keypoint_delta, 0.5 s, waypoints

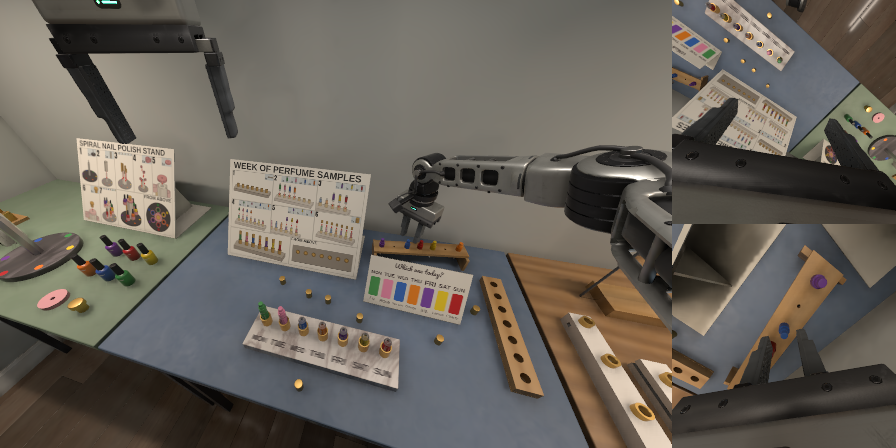R 215 442 476, 0 100 0, -66 0 75, 32. L -190 86 280, 0 100 0, -99 0 -16, 110. Base. Camera 548, 0 64 76, 100 0 0

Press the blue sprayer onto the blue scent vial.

R500534500500500500500500500 L499500501 B500500500
